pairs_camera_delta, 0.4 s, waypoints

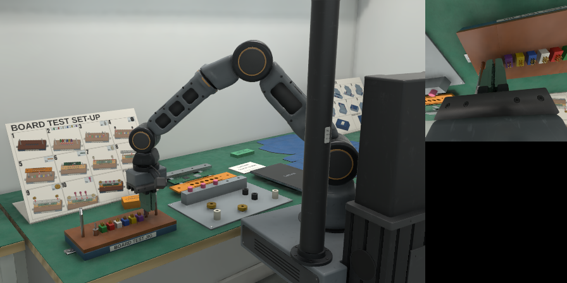R -175 172 1160, 0 97 24, -78 15 -61, 3. Base. Camera 1322, -1 -97 -25

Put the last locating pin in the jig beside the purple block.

position x=+0 y=+7 z=+2 grip=-3 | base forward=+0 left=+0 turn_left=+0.0
